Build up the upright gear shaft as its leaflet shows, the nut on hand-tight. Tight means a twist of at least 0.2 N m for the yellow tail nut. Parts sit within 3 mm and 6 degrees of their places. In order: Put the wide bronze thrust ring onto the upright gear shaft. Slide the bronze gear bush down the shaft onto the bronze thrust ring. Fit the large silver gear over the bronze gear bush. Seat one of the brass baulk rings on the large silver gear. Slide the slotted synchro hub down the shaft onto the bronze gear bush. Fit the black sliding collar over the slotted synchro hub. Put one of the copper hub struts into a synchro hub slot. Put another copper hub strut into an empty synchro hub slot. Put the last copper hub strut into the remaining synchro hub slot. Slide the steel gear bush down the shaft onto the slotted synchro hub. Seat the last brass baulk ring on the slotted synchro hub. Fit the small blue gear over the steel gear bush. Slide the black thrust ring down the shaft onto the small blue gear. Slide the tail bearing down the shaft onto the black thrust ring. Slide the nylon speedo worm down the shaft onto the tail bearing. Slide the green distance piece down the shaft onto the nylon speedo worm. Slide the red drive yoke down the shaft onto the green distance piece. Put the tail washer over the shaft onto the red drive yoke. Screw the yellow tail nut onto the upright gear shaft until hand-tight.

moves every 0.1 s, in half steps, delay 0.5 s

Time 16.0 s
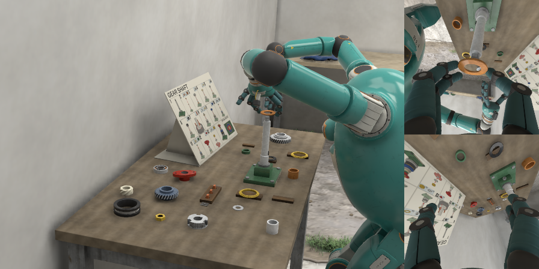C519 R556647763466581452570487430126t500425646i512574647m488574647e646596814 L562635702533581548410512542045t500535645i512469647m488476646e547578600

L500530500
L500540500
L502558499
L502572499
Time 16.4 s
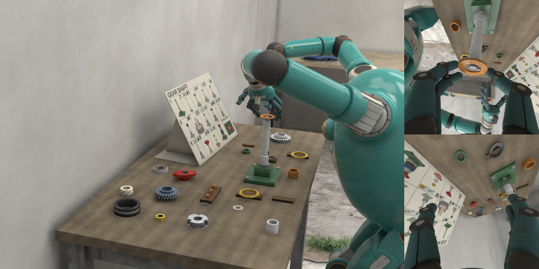C519 R556647763466581452570487430126t500425646i512574647m488574647e646596814 L562639702531582548410510542045t500535645i512469647m488476646e547577600

L500580500
L499574498
L499558498
L500536500
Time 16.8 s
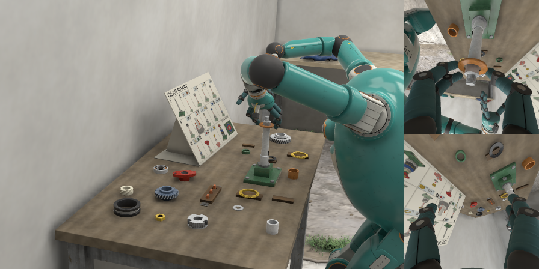C519 R556647763466581452570487430126t500425646i512574647m488574647e646596814 L562647702531582548410510542045t500535645i512469647m488476646e546580601

hold
L500502500
hold
hold
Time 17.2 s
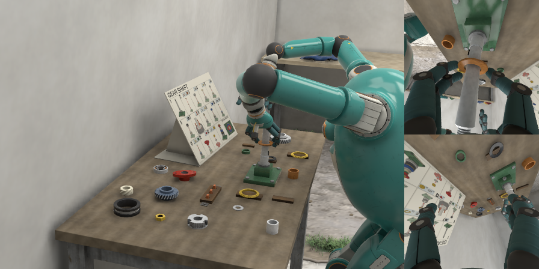C519 R556647763466581452570487430126t500425646i512574647m488574647e646596814 L562664702531582548410510542045t500535645i512469647m488476646e542587603

L500506500499500502500
L501514502
L501520502
L500522500
L500522500e497504509
